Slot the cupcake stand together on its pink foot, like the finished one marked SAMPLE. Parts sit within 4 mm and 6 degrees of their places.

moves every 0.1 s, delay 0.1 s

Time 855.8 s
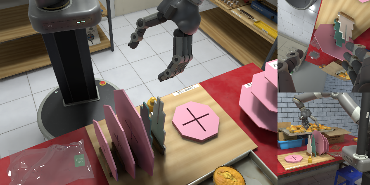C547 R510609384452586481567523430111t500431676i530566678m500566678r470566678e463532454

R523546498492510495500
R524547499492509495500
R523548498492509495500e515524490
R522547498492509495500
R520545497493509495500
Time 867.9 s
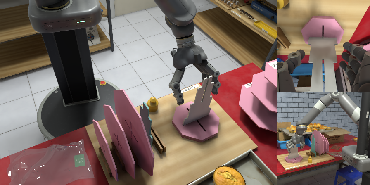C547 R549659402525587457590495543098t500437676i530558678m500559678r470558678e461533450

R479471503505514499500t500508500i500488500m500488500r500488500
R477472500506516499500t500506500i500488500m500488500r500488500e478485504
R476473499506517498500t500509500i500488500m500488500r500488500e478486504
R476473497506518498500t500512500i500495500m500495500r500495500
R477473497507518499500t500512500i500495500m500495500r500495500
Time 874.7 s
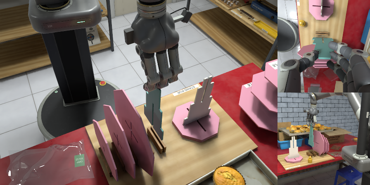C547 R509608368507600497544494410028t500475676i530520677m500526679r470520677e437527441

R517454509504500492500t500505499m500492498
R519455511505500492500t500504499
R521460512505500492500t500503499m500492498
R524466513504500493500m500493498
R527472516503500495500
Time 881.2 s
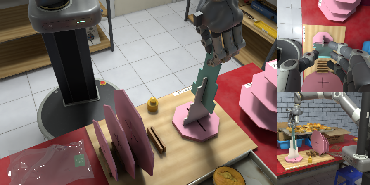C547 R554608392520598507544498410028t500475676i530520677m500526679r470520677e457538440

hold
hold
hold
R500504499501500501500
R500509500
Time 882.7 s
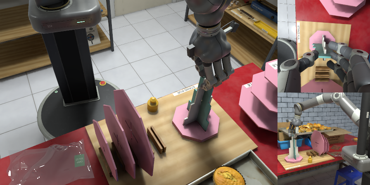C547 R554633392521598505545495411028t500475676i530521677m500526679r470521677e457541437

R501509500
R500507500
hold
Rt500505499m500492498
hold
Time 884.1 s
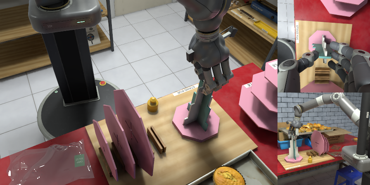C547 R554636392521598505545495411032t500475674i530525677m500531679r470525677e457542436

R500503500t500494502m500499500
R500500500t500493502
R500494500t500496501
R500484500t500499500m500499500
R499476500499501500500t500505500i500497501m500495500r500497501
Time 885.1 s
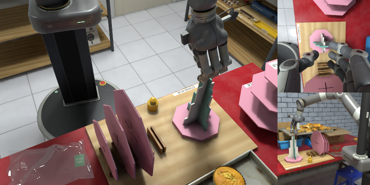C547 R550622391523597502536493407025t500474676i530522678m500523679r470522678e451534440

R473487495500517496500t500502499i500498499m500498499r500498499
R473488495500517496500t500506498i500497499m500496499r500497499
R474488495500517496500t500509497i500495499m500494499r500495499
R474488495500518497500t500510497
R473488495500518497500t500495502i500503501m500503501r500503501
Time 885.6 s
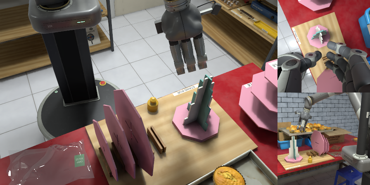C547 R534614388530595492500491400009t500484673i530516676m500516677r470516676e438522449

R473490495500517496500t500492504m500504502
R473493495499517496500
R471497495499517497500
R471500497500517497500t500499500
R471503496500517497500
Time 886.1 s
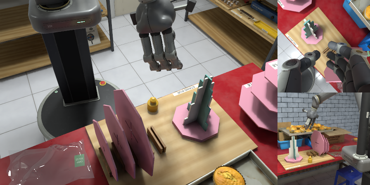C547 R521611386532593481469491405017t500479676i530519677m500519678r470519677e429513461

R471505496500517497500
R470506497500518496500
R470505497499518496500
R471505497499517497500
R471505497500517497500
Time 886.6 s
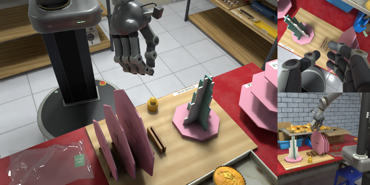C547 R502613383530590469436495423017t500479676i530520677m500519678r470520677e424509472

R471506496500518497500
R471505496500517497500
R473506496500516497500
R477508495499514497500
R485510495499510498500
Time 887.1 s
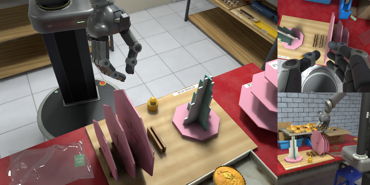C547 R487617381525588460415500448017t500479676i530520677m500519678r470520677e421506479

R491511495500507499500
R497509495
R499506496
R500503499
R500501500
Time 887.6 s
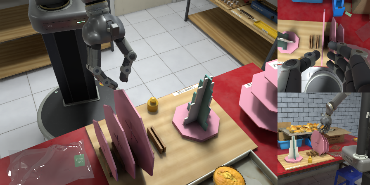C547 R483621378523588457411501455017t500479676i530520677m500519678r470520677e421507477

hold
hold
R501502498500501500500
R502505497
R503510494
R504514492
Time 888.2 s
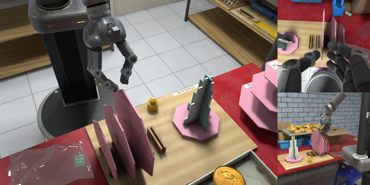C547 R484623377522588457410501456017t500479676i530520677m500519678r470520677e422507476

R504516492
R504516492
R503516492
R503515493
R503511495
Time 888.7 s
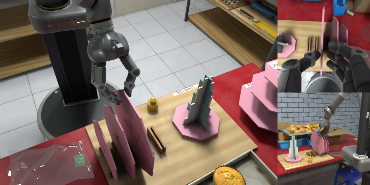C547 R486632373522588457410501456017t500479676i530520677m500519678r470520677e426510468

R502506497
R501502499
R500501500
hold
Rt500504501i500497501m500495500r500497501
Rt500504501i500496501m500494500r500496501
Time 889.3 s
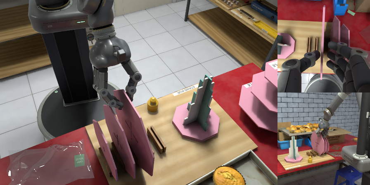C547 R487634372522588457410501456017t500479676i530520677m500519678r470520677e428512465

Rt500505500i500496500m500494500r500496500
Rt500506500i500494500m500494500r500494500
Rt500506500i500494500m500494500r500494500
Rt500506500i500495500m500494500r500495500
Rt500501500i500494500m500499500r500494500
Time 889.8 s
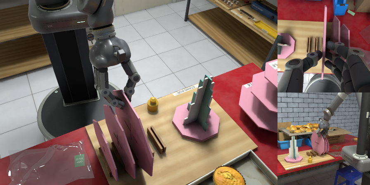C547 R487634372522587457410501456003t500485676i530513678m500511679r470513678e428512465

Rt500505498i500498499m500496498r500498499
Rt500513494i500495497m500492496r500494497
Rt500521490i500492496m500489495r500491496
Rt500522489i500490496m500488495r500490496
R500499500r500490495
R500495500i500490496m500487495
R500490500
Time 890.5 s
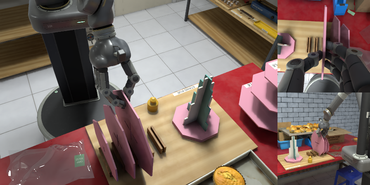C547 R487635372522588457410501456000t500487676i530510678m500510678r470510678e428512465

R500482500r500490496
R500475500500500499500
R500472500501500496500
R499472500503499493500
R499478500504499489500
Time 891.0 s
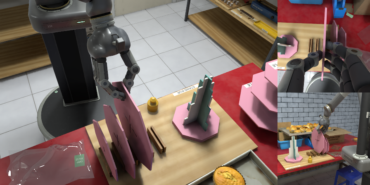C547 R487624372524587458410503456000t500487676i530510678m500510679r470510677e424509469

R499484500505499487500
R498487500506498485500e478499495
R499488499507498483500
R498487499507499481500
R498487499507499482500
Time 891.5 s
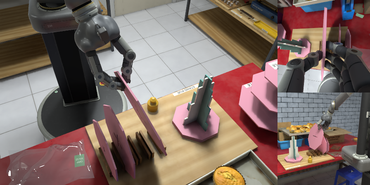C547 R487615372545583468415529456000t500487676i530510678m500510679r470510677e414508469

R499488500507498482500
R500488500507498481500
R499489499507498482500
R498489500507498482500
R499489500507499482500
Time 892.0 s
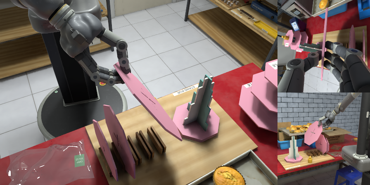C547 R487608372571567479431560460000t500487676i530510678m500510679r470510677e404510464

R499489499507499482500i500489495m500487494r500491497
R499488500507498482500
R499489500507498482500e474515480
R499489500507499481500e473517479
R499489500507499481500
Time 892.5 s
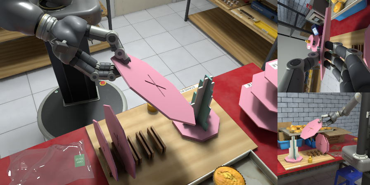C547 R487602372588545488453582467000t500487676i530510678m500510678r470510678e393516455

R503492502506498482500
R507496504506498482500
R512503507507499482500
R519510511507499482500t500522489i500491497
R525516514507498482500
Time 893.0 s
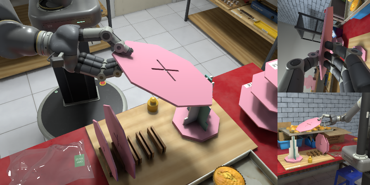C547 R490598374599511494488597479000t500486677i530509677m500510678r470510678e382527443

R529520516507498482500
R530522517507499483500
R531523518506499484500
R532526519505499487500
R533529518505499489500
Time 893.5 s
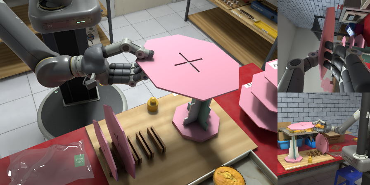C547 R506608382598480496520598492000t500486677i530510678m500510678r470510678e376554420

R533531518504499492500e514559472
R531532517502500494500e518555477
R525528513501500496500e517543484
R518524510501500498500e513531490
R510516506e510521494
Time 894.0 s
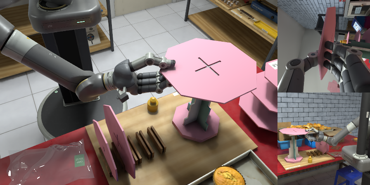C547 R523625391594466496534594498000t500486677i530510678m500509678r470509678e385583406

R504508502500500499500t500523488i500491496m500488495r500492497e505511497
R501503501
hold
R499499500500500499500
hold
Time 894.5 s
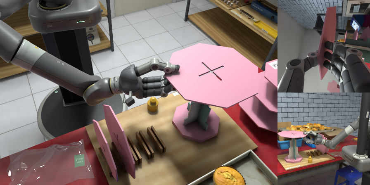C547 R526630393594466496534594498000t500486677i530510677m500510678r470510678e387589405

hold
R500501501
R500503501500500500500
R499505501500501502500
R499507501500501503500
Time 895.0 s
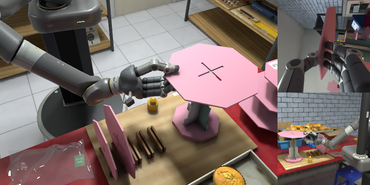C547 R526630393594466496534594498000t500486677i530510677m500510678r470510678e387589405

R499508501500501502500
R500506501500500502500
R500503501501500505500
R499500500501500509500
R499499500500500512500t500524487i500492497
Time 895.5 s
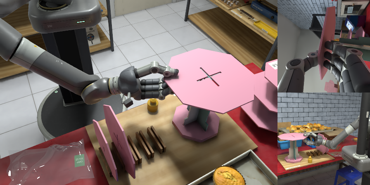C547 R526634393596473494527596499000t500486677i530510677m500510678r470510678e387585405

R500499500500500515500
R500499501501500517500
R500498501501500517500
R500497500501500517500
R500498500501500517500
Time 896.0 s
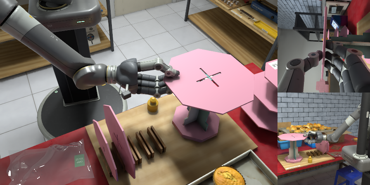C547 R526634394600502494498600500000t500488676i530510678m500510678r470510678e392560412

R500498500501500517500
R500498500501500518500t500521489i500490496m500487494
R500498500501500517500
R500498500501500516500
R500499500500500514500t500520490i500488495m500485494r500489495
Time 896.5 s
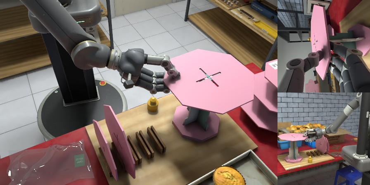C547 R526634394594533495467594502000t500489675i530511678m500511679r470511679e403536426

R500499500500500509500
R500500499500500505500
hold
hold
hold
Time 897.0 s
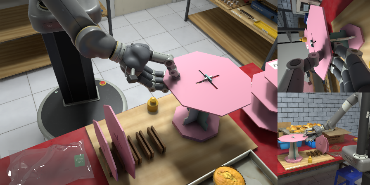C547 R526634393588547495453588503000t500489675i530512679m500511679r470512679e408529433

R499503500500501500500
R499506501
R500512501500501500500e496510490
R500518501501501499500e496515486
R499524500t500519491m500484493r500487495
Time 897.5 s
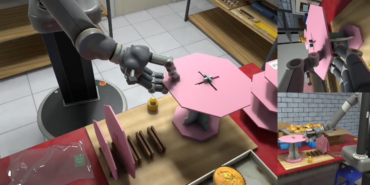C547 R526637394588546494454589503000t500489675i530512679m500511679r470512679e407532430

R500527501
R500529501500501501500
R499529500
R499530500t500518492i500486494m500483492r500485493
R499530500
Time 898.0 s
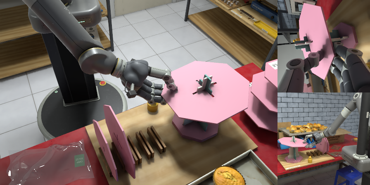C547 R526650394589545494455589504000t500489674i530512679m500512680r470513680e408542421

R499530500
R499530500500500503500e505519488
R499528500500500505500e507515491
R499526500500500508500
R499529500501500511500t500520491i500488494m500485493r500486494
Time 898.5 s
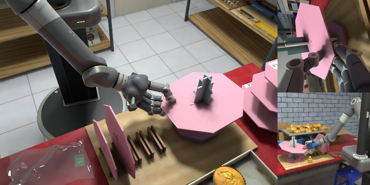C547 R526665394589545494455589503001t500488675i530511679m500512680r470513680e410554413

R501532500502500512500
R503534500502501512500
R504503497500500501500t500529491i500495498m500493497r500494497
R505502497t500528492i500498499m500496498r500497498
hold
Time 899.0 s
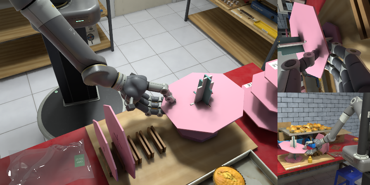C547 R524667394587548493452588503006t500477677i530507677m500507678r470508678e411553414

hold
R502507498
R501506498t500524491i500493497m500490496r500491496
R501505499
R501504499t500525490i500492496m500490495
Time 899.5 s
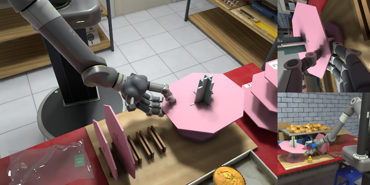C547 R525667394588548494452588503005t500481677i530509678m500509679r470510678e411552414

R501504499
R501503499t500526489i500491495m500488494r500489495
R500502500
R500502500t500527489i500489495m500487494r500488495
R500501500
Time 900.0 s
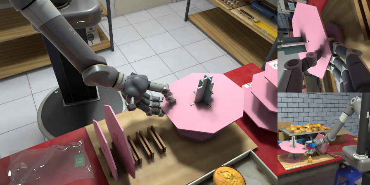C547 R525666394587548494452587503005t500482676i530510678m500510679r470511678e411552414

R500500500
R500500500
R500498500501500503500
R500496500502500504500
R499492501502500505500
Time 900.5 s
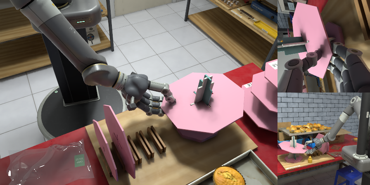C547 R525666394587549494451587503004t500483676i530511678m500511679r470512679e411551415

R499488501502500506500t500523490i500487495m500485494r500486494
R499489501502500506500
R500493500501501505500e501490506
R500496499e500495503
R499499500501500501500e501498501
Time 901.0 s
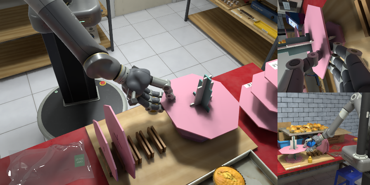C547 R524661394583556495444583506001t500486676i530510678m500510679r470510678e412543420

R500500500
hold
hold
R499502500
R499504500
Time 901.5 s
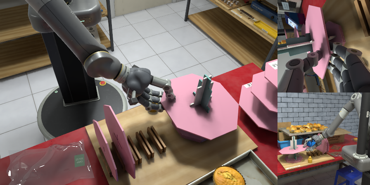C547 R524661394582557495443582507000t500486676i530510678m500510679r470510678e412543420

R499508500499500501500
R499511501498500501500
R500513501
R499514500499499501500
R499514500
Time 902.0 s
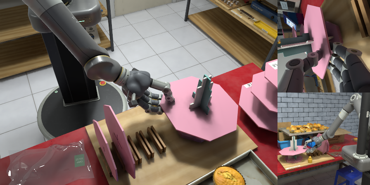C547 R524664394582557495443582506001t500486676i530510678m500510679r470510678e413546418

R500513500499500502500
R500513500
R500514501500500503500
R499513500
R500511500500500503500
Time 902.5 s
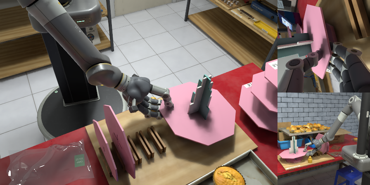C547 R524672394581558494442581504001t500486676i530510678m500510679r470510678e416550415

R500509500500500503500
R500508500t500521490i500486493m500485493r500488494
R500506500500500502500
R500504500
R500502501500500502500
